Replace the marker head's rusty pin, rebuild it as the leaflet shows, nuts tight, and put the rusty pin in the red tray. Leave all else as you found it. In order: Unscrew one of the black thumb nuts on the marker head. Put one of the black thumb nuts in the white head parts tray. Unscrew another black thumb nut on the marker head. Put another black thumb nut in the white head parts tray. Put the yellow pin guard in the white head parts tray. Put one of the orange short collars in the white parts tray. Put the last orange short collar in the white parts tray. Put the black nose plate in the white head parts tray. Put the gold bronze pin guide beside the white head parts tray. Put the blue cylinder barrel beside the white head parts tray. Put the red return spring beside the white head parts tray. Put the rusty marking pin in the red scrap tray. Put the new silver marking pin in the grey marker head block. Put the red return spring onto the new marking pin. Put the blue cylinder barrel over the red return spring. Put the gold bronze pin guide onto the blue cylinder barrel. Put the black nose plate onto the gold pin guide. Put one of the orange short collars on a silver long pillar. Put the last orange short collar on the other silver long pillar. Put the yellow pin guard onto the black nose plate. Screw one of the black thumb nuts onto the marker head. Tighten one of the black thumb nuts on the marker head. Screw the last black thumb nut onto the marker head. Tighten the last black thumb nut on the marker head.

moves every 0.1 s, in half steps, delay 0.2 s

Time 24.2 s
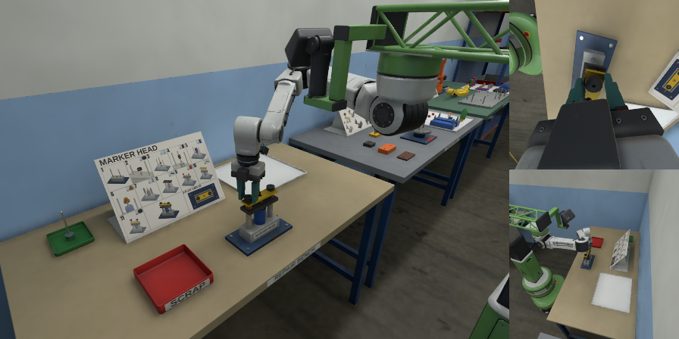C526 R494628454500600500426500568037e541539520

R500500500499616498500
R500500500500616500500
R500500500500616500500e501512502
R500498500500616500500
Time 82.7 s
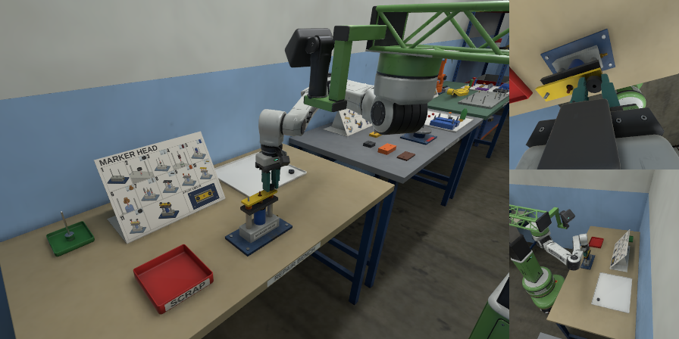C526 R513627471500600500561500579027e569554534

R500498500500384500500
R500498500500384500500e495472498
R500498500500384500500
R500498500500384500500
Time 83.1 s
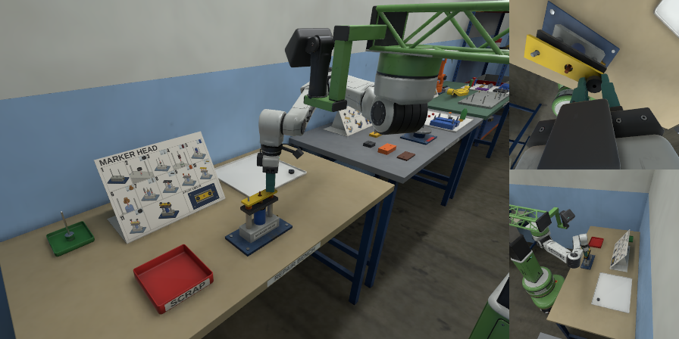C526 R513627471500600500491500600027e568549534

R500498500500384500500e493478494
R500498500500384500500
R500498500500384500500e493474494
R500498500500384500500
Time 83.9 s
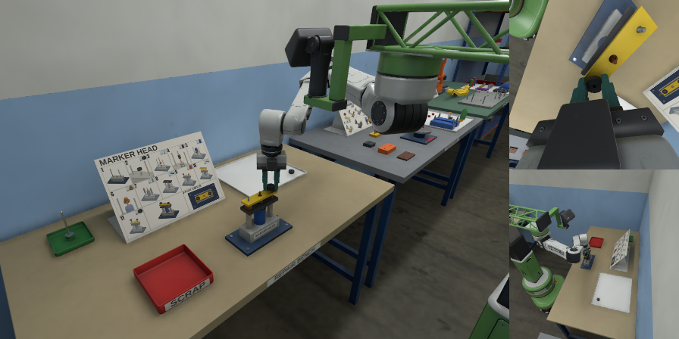C526 R513627471500600500405500469027e566539532

R500498500500384500500e492476492
R500498500500384500500
R500498500500384500500
R500498500500384500500e491476491
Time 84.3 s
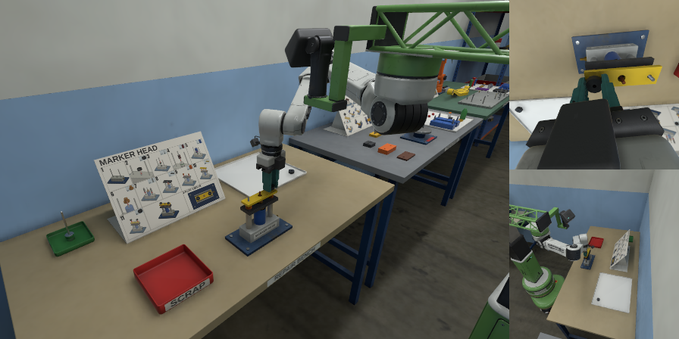C526 R513627471500600500460500408027e564534531

R500498500500384500500
R500498500500384500500
R500498500500384500500e494480492
R500498500500408500500
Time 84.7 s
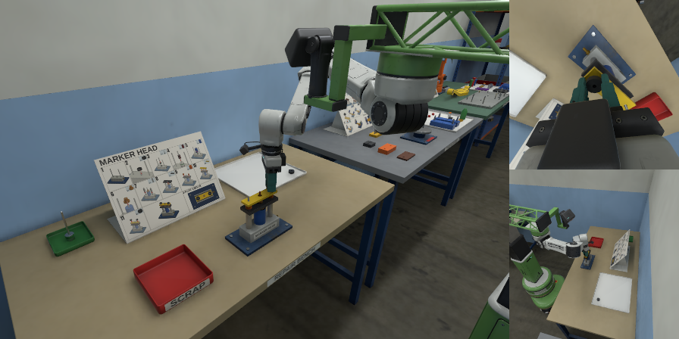C526 R513627471500600500542500409027e563530530

R500498500500454500500
hold
hold
R500498500500500500510
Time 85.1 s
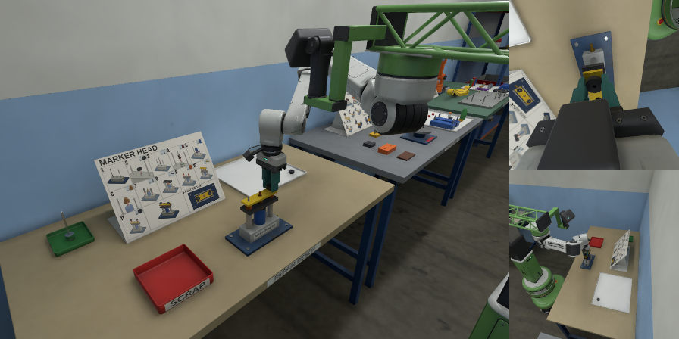C526 R513627471500600500568500426027e563528529

hold
hold
hold
R502500499500508500500
R502500499500546500500
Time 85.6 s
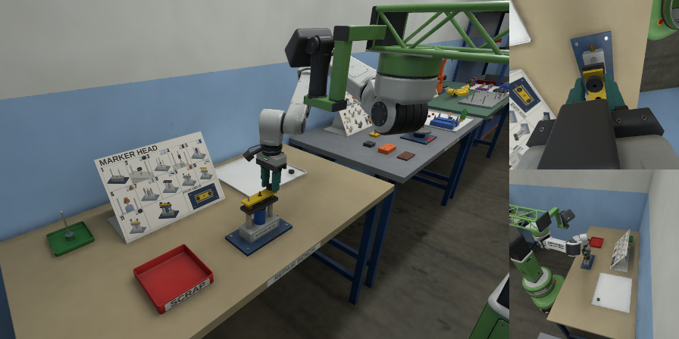C526 R513627471500600500567500426037e563528529

R500500500500588500500e502512504
R500500500500612500500
R500498500500616500500
R500500500500616500500e505520506
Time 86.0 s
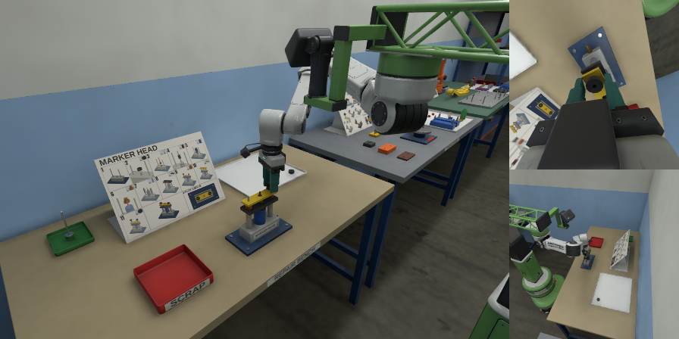C526 R513627471500600500510500400037e563531530

R500500500500616500500
R499500498500616500500
R502500499500616500500e503518503
R500500500502616499500
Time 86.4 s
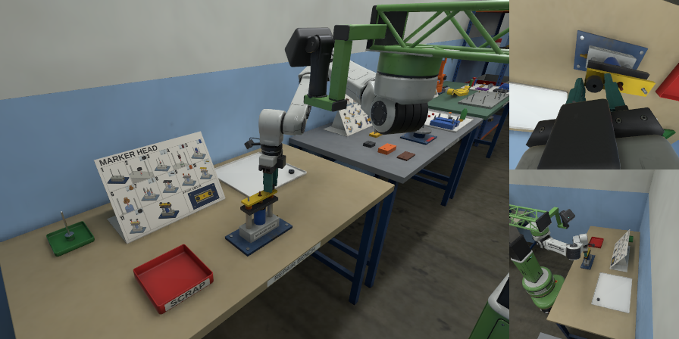C526 R513627471500600500432500427037e565536531

R500498500502616499500
R500498500500616500500e508522508
R502500499500616500500
R500500500500616500500e503520503
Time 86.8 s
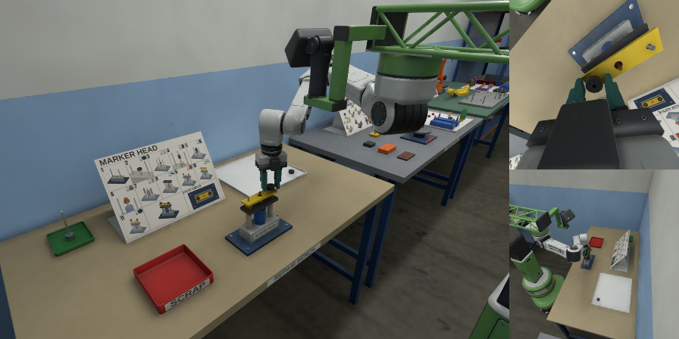C526 R513627471500600500400500492037e566540532

R500500500500616500500
R500500500500616500500
R500500500500614500500e503522501
R499500498500616500500
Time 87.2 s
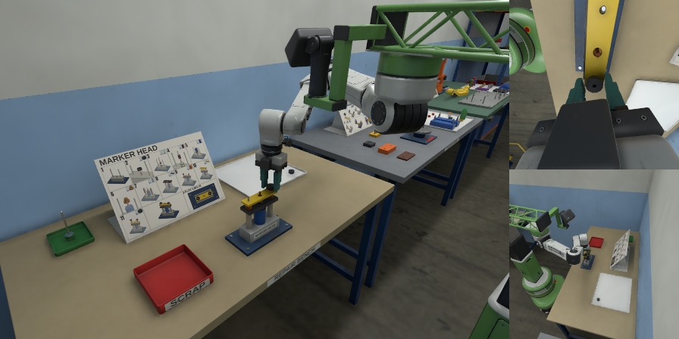C526 R513627471500600500428500569037e567545534

R500498500500616500500e506518504
R502498499500616500500
R500500500500616500500
R500500500500616500500e505524502
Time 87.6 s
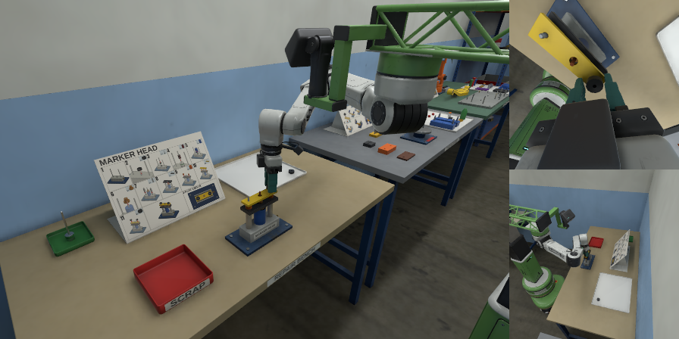C526 R513627471500600500514500599037e568549534

R500500500500616500500
R502500499500616500500e502522499
R502500499500616500500
R500498500500616500500e504524500
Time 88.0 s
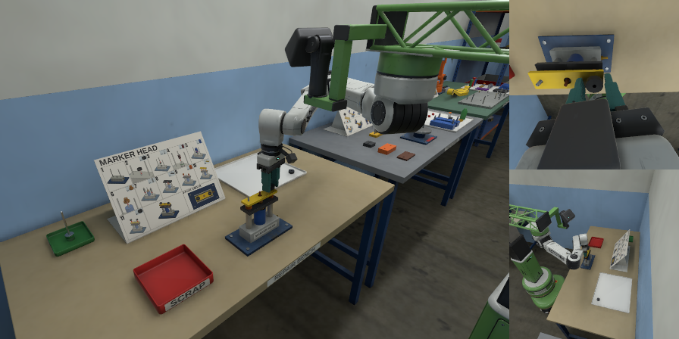C526 R513627471500600500577500563037e569554534

R500500500500608500500
R500500500500568500500
R500500500500526500500
hold
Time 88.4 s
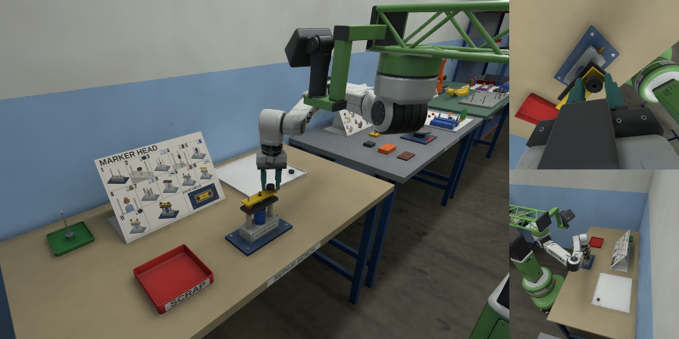C526 R513627471500600500600500496037e570559534

hold
hold
R499498498500500500463
hold
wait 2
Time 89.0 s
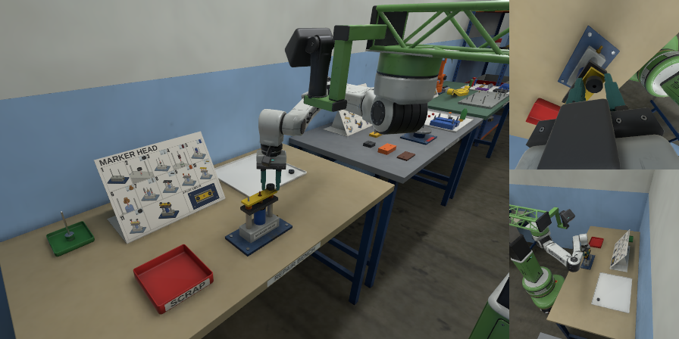C526 R513627471500600500600500496037e570559534

hold
hold
hold
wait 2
R500500500
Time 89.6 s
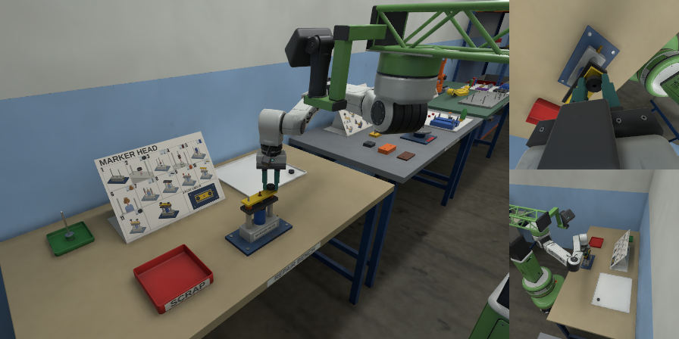C526 R513627471500600500600500496027e570559534

R500500500500474500500e498486501
R500500500500428500500
R500498500500394500500
R500498500500382500500e498472501
